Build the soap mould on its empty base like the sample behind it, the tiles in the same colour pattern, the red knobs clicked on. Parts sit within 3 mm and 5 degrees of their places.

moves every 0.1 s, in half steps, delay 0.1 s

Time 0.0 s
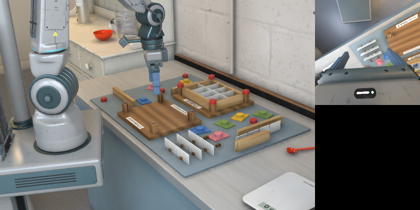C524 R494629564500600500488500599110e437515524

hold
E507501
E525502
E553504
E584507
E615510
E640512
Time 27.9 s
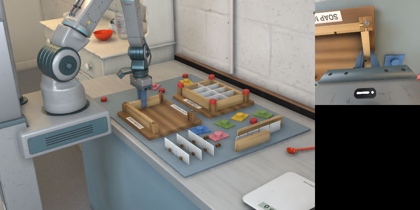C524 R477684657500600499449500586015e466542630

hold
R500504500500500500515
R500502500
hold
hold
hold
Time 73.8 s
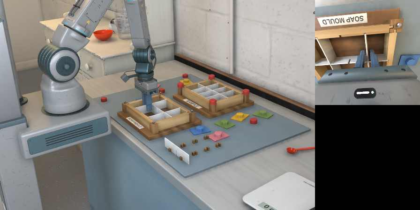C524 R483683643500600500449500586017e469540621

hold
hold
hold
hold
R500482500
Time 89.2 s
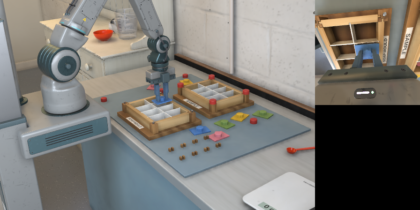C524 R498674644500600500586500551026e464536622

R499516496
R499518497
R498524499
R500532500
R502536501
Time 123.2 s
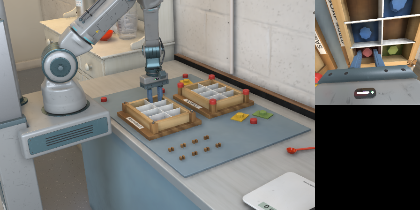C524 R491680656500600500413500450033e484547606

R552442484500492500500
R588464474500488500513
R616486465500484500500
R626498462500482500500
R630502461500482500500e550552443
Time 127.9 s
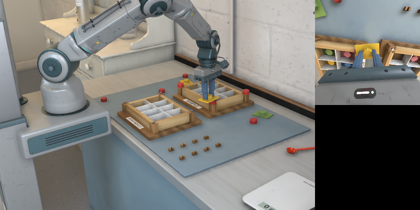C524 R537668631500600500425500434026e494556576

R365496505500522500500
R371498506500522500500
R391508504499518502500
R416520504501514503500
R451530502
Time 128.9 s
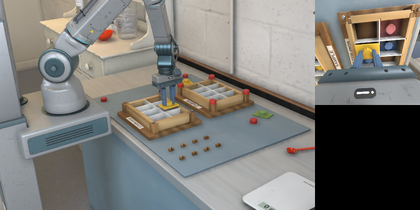C524 R504674633500600500414500449026e484543586

R500504500
R499508497
R499514497
R498516499
R500526500
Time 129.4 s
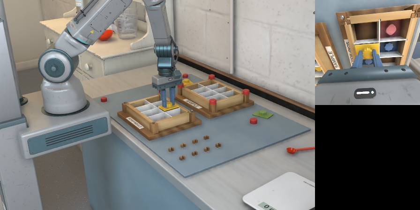C524 R504676633500600500414500449026e485544587

R500532500
R500536500
R500532500
R500524500
R502516501
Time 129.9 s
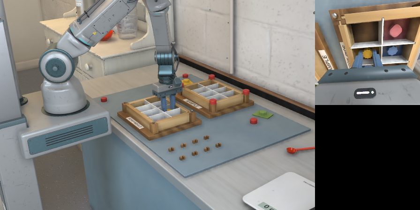C524 R504684633500600500414500449026e488549591

hold
hold
R500502500
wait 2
R500502500500500500510
R500502500500500500507
hold
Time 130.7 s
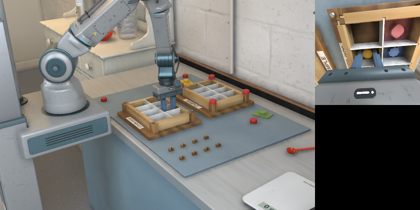C524 R504685633500600500414500449035e489549592

hold
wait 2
R500482500
R500462500e486480474
R504438499500502500500
R513430498500506500500
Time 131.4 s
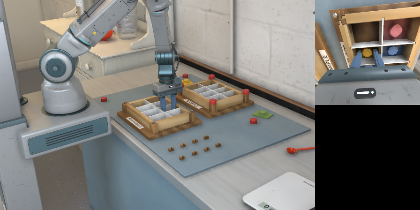C524 R504680633500600500414500449033e486546587

R544440501503518499500
R578460502503534497513
R609482502506546496500
R623494501506554496500
R629500501508556496500
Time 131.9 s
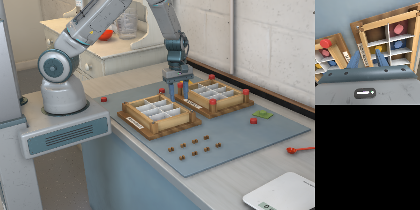C524 R521669633503600502404503473046e487546582

R631502501508558496500
R631502501508558496500
R631502501508556496500e540558508
R631502501508556496500e542564508
R631502501510556497500e541570516
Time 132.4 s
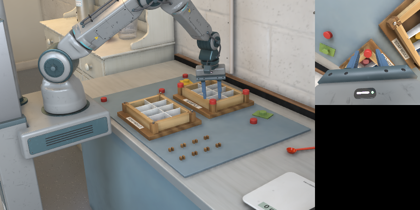C524 R554670633507600506403505523046e497560584

R631500501510556497500e538574524
R631502501511556498500
R626504502511554498500
R616512502509550499500
R588528503507538498500
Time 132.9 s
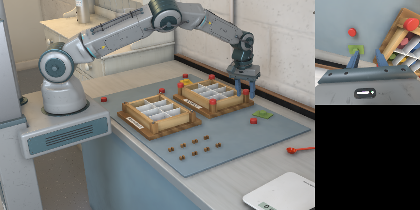C524 R587670632511599510425502566046e506583592

R561546502505526498500
R532548499503514499500
R515538501
R504520501
hold
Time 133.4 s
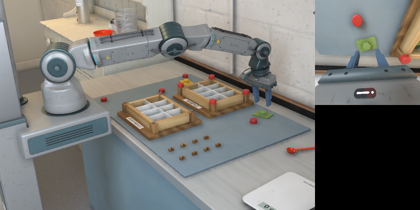C524 R597680632513599511437500578046e509601598

hold
hold
R500504500503494497500
R500512500506486496500
R503522499509478493500
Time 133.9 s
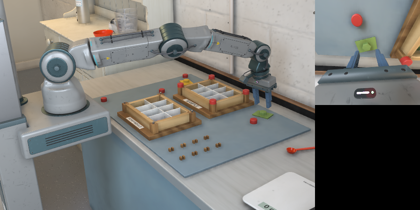C524 R598681632514598513434500575046e509600596

R504530499510474491500
R503534499506482494500
R501532498503492497500
R500522500
R500512500
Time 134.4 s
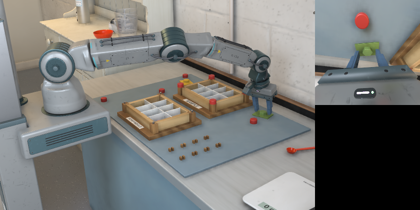C524 R598689632517597520425500566046e510603593

hold
hold
R500500500500498500474
hold
R500500500500500500500
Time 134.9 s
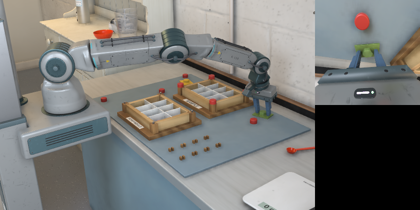C524 R598689632517597520424500565026e510603593

hold
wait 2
R500482500500500500490
R500462500
R500438500
R496428499
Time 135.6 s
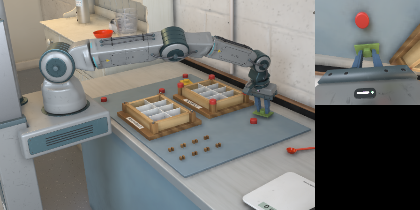C524 R598685632517597520424500566026e509599592

R482426498497492501500
R461432495497484501500
R427454489496470501500e479406446
R395476484495458502500
R375492482495450502500
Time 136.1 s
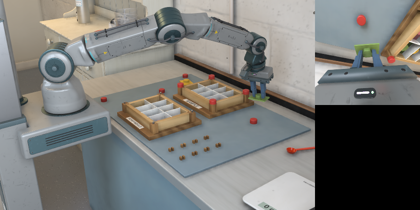C524 R588670631514597519416501554026e505577582

R371494482497448503500
R370498484497446503500
R371498482499446504500
R370498484499446504500
R371498482501446504500e465460448
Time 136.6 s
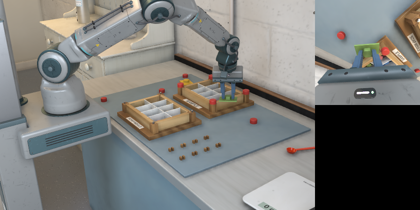C524 R556668627503598521401501511026e495560569

R370498484501446503500e465466448
R372498483503446503500
R376498484504448501500
R384500485506452502500
R403510487506460502500
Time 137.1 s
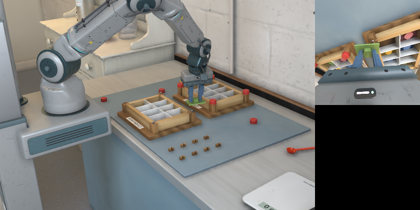C524 R524667623492597522406500466026e486551558

R427522489503470503500
R459530496501482503500
R482528498
R494518498
hold
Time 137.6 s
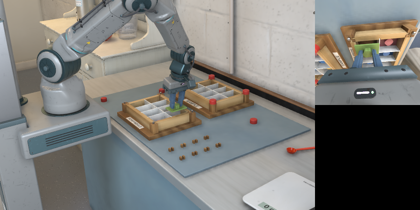C524 R511673621487597522414500449026e487553556

hold
hold
R500510500
R500522500
R500532500502498501500
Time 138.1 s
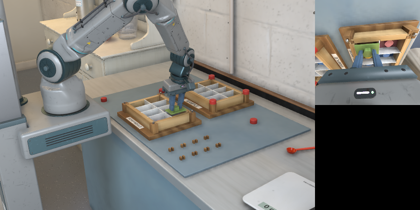C524 R511675621487597522414500449026e488554556

R501536498
R501536498500500500500
R500532500
R499524502
R500516500
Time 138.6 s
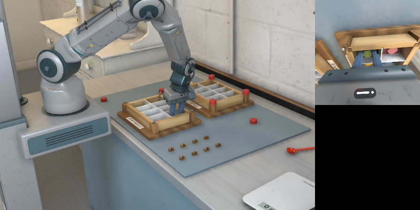C524 R511683621486597522414500449026e492559558

hold
hold
hold
R500502500500500500510
R500502500500500500507
hold
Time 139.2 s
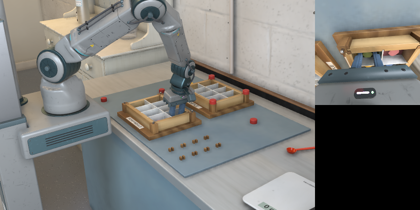C524 R511684621486597522414500449034e492560558

hold
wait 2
R500482500
R500462500
R501440503500502500500
R500432513500506500500
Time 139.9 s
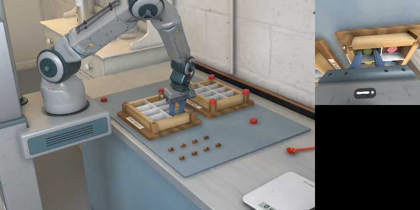C524 R511678621487597522414500449033e489556557

R504440542496518501500e481462525
R510458574494532500513e496468564
R516480605491544501500
R520494619492552499500
R517500627492556499500
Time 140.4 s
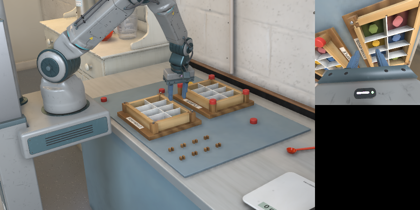C524 R514669641492598520403497476046e488548575

R519500627494558498500
R520500626494558498500
R520502626497556497500
R517502627497556497500
R518502625499556496500
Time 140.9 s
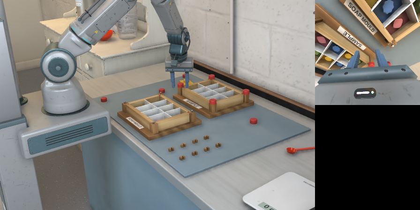C524 R519669672503599516403499526046e486550608

R520500626499558496500
R518500625501558496500
R517500627501556496500
R518502625504556495500e471558600
R520502626505556493500e471568596
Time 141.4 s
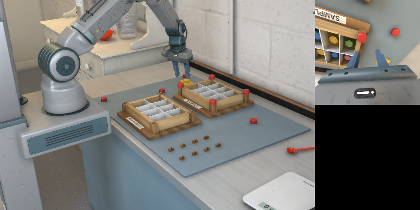C524 R524669704513598512427502569046e479560635

R520502624505556493500
R519504621506554494500
R518512612506552494500
R514530586506538494500
R508546556506524496500
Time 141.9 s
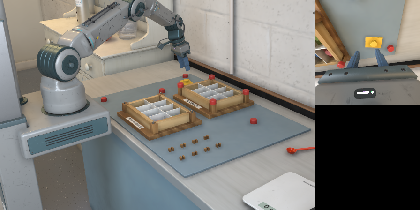C524 R528672733523597508464501593046e471585657

R507548524503512497500
R506536508
R504518501
hold
hold
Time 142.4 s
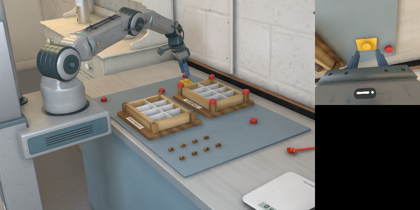C524 R529680736525597508469500595046e470595660

hold
hold
R501516498
R503534499
R504546499
R504542501500502500500
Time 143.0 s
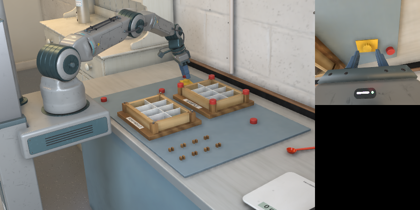C524 R529685736525597508469500595046e471599661

R500528500
R500514500
hold
hold
hold
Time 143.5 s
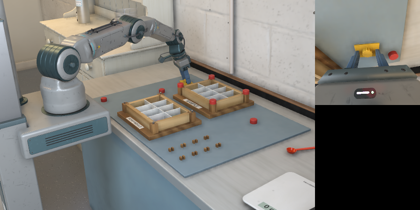C524 R529689736525597507470500595046e470603661

R501500498500500500474
hold
hold
R500500500
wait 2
R500478500500500500490
